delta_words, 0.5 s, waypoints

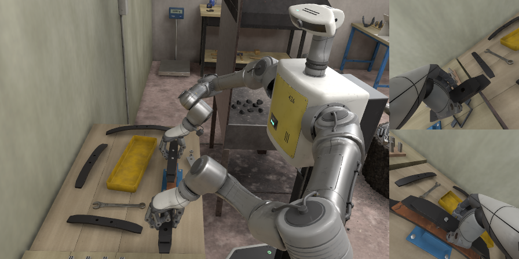R -53 790 1088, 0 100 0, -100 0 -2, 31, tips 15 27 134, 24 74 135, 7 74 136, -11 74 132. L -50 726 660, 0 100 0, 100 0 2, 31, tips 14 -25 134, 26 -72 135, 6 -72 135, -11 -46 60. Base. Camera 939, 3 52 86, 100 -5 0

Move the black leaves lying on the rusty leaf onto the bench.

R right 8 up 44 near 8 tipaway 0 close 15t503542482i499474491m499486494r501492497 L right 1 up 2 close 15t507456482i497522492m500521491r500500501 B500500500
